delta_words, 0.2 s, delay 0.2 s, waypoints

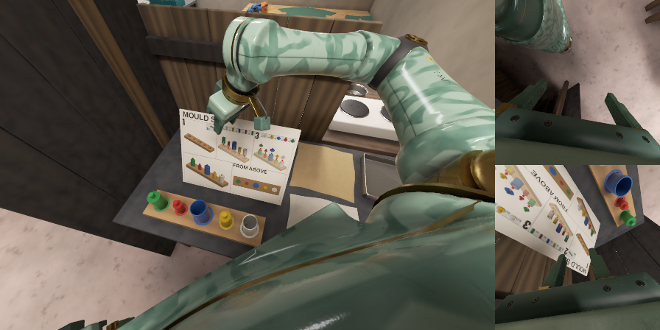R -59 297 338, -33 91 26, -64 -1 -77, 43. L -345 562 -117, 0 100 0, -89 0 -46, 110. Base. Head -28 55. Camera 627, 0 82 57, 100 0 0

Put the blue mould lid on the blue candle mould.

R right 126 up 24 away 63 tipaway 1 ccw 9 tipleft 2 open 1 L right 0 tipaway 0 B500500501
